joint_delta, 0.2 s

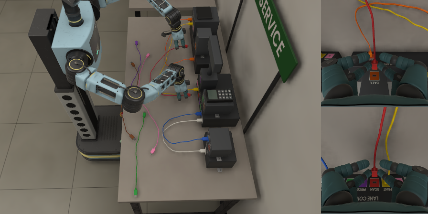R joints 79 31 -97 83 69 -68 -33, 574 -137 42, 26 0 -97, 0 100 0, 17, tips 19 -17 109, 19 17 109, -19 13 129, -19 -14 129. L joints 93 37 -99 90 80 -73 -35, 574 157 135, 26 0 -97, 0 100 0, 17, tips 19 17 109, 19 -16 109, -19 -13 129, -19 14 130. Torso joints 742. Base. Camera 415 -981 1270, 2 53 -85, 100 -3 1

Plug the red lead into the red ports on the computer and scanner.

R509474492446529508468501t500500500i500500500m500487494r500513494 L497479504454509502473501t500500500i500500500m500514494r500487495 T499 B500500500
